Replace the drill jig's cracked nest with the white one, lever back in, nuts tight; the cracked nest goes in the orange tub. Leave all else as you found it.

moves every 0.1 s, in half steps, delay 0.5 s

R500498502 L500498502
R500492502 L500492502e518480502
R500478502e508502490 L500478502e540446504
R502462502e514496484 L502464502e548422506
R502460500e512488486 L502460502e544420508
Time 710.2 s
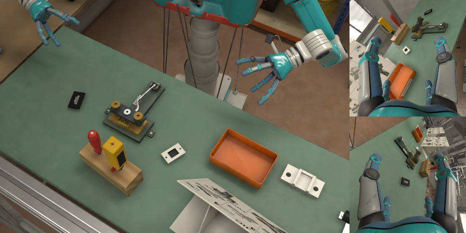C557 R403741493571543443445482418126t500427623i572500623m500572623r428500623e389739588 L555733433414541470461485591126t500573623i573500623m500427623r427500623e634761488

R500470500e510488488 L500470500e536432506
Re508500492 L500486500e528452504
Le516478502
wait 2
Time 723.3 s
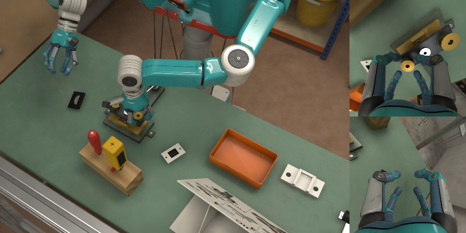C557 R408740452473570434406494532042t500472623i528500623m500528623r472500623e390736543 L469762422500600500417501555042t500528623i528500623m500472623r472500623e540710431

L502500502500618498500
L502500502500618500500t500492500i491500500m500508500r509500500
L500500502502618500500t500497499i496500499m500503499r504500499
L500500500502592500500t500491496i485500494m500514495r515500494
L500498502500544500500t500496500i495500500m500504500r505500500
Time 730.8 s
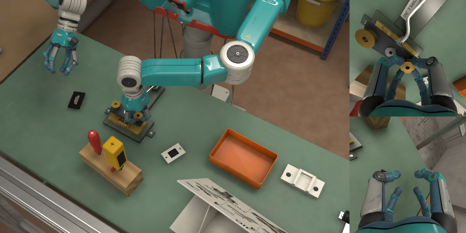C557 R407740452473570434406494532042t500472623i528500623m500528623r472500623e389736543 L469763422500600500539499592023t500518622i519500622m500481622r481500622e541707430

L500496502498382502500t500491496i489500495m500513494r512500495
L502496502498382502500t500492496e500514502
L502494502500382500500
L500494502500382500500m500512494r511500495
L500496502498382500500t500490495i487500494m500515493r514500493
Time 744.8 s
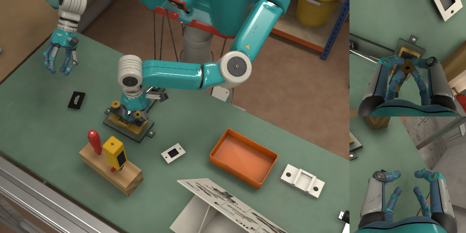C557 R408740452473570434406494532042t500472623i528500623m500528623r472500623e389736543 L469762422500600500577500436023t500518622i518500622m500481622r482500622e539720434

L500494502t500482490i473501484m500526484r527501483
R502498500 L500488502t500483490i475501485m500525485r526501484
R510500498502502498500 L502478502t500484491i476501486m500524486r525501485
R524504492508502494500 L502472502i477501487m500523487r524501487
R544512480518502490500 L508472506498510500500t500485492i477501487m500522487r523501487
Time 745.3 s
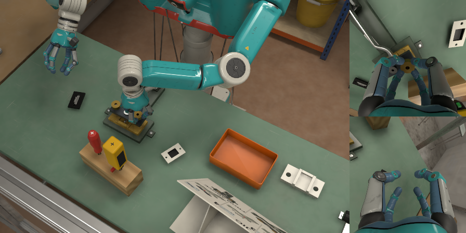C557 R408740452473570434406494532042t500472623i528500623m500528623r472500623e389736543 L469761422500600500595500470023t500518622i518500622m500481622r482500622e538721435

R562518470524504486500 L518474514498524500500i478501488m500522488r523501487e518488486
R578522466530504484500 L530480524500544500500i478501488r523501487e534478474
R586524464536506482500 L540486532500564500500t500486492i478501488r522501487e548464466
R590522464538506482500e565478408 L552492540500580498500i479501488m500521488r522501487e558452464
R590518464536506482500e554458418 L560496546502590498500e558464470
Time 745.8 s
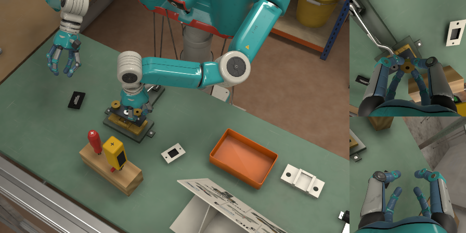C557 R413742450475575439406496533042t500472623i528500623m500528623r472500623e392736536 L470757423500600500594500467023t500518622i518500622m500481622r482500622e539719434

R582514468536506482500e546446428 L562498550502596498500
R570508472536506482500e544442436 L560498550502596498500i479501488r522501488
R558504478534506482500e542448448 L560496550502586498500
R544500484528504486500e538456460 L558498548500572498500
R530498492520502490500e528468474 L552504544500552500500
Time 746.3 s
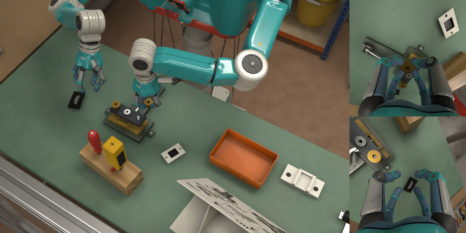C557 R436750440487594469407499537042t500472623i528500623m500528623r472500623e407731512 L481754431500600499557499418023t500518622i518500622m500481622r482500622e552710426

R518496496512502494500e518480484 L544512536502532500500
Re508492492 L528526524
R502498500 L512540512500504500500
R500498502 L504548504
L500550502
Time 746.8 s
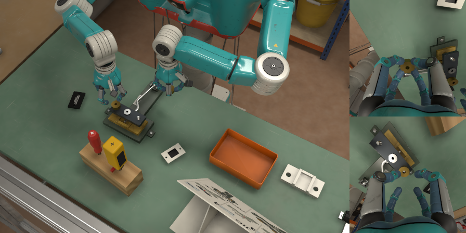C557 R450752435499600498409500541042t500472623i528500623m500528623r472500623e418717499 L497754444500600499487499401023t500518622i518500622m500481622r482500622e565711423

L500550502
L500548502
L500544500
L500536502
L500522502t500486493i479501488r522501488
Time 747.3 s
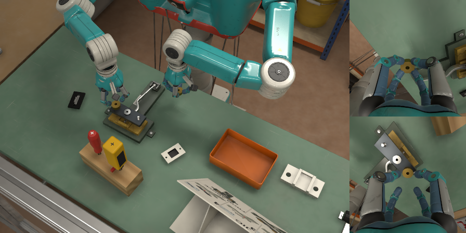C557 R451752435500600500409500542042t500472623i528500623m500528623r472500623e419717498 L501766447500600500480500402023t500518622i518500622m500481622r482500622e568718424

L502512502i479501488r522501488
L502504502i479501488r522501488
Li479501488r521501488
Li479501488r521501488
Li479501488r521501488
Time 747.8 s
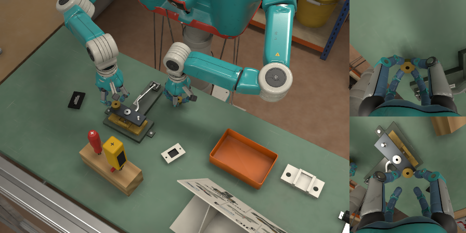C557 R451752435500600500409500542042t500472623i528500623m500528623r472500623e419717498 L501778447500600500480500402023t500518622i518500622m500481622r482500622e569724426

R502498502 Lt500483490i476501485m500524485r525501485
R502502502500502500500 Lt500481489i472501483m500527483r528501482
R502510502500506500500 Lt500485492i478501488m500522488r523501488
R500522500500508500500 Lt500495498i492500497m500508497r508500497
R502530500500510500500 Lt500501500i501500500m500499500r499500500
R502534500500510500500 Lt500502500i502500500m500498500r498500500
R502532502500506500500t500505500i496500500m500496500r504500500 Lt500503500i503500500m500497500r497500500
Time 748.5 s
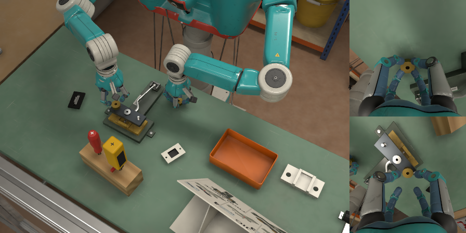C557 R451752435500600500409500542042t500472623i528500623m500528623r472500623e419717498 L501778447500600500480500402023t500518622i518500622m500481622r482500622e569724426

R500524502t500511500i489500500m500489500r511500500 Lt500504500i504500500m500496500r496500500
R500514502t500508498i490500497m500490497r510500497 Lt500506500i506500500m500494500r494500500
R500506502t500503500i498500500m500498500r502500500 Lt500506500i506500500r494500500
R500500502t500504499i496500499m500496499r504500499 Lt500504501m500496501
Rt500515494i481500492m500482492r518500492
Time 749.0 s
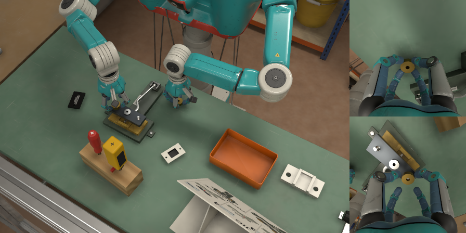C557 R452761435500600500413500549041t500473623i527500623m500527623r473500623e420721499 L501778447500600500480500402028t500521622i521500623m500479622r479500623e569724426

Rt500524486i468500480m500469480r531500480
Rt500525484i467500477m500468478r532500478
R500496502500492500500t500519489i473500484m500475485r524500486
R500496500500452500500t500521488i470500481m500472482r526500483
R498496500500406502500t500519489i471500482m500473484r525500485
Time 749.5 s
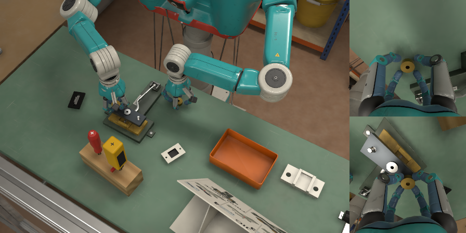C557 R452763435500600500413500549025t500481623i520500623m500519622r481500622e420723499 L501778447500600500480500402042t500528623i528500623m500472623r473500623e569724426

R500494500500386500500e488476498
R500494500500382500500t500522486i469500479m500470480r528500481
R500494500500382500500t500521488i470500481m500471482r527500482
R502494502500382500500t500519489i473500484m501473484r526500484
R502494502500382500500t500518490i474500485m501475485r524500485
